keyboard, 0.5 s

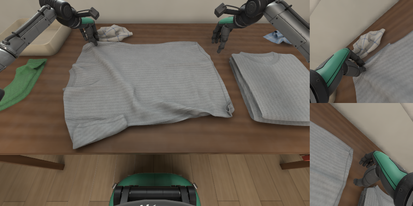R 276 338 525, 0 100 2, -3 -2 100, 53, tips 15 8 125, 21 76 126, 4 76 125, -13 77 122, -28 79 109. L -284 357 576, 0 100 8, -2 8 -100, 0, tips 15 -38 125, 21 -53 126, 8 -52 126, -12 -47 122, -28 -49 109. Base. Head 0 45. Camera 1198, 0 84 54, 100 0 0

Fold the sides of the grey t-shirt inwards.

R> a64 f3 w56 i2 q3 x13 thumb 0 5 -1 index 0 -2 0 middle 0 -3 0 ring 0 -1 0 little 0 -2 0
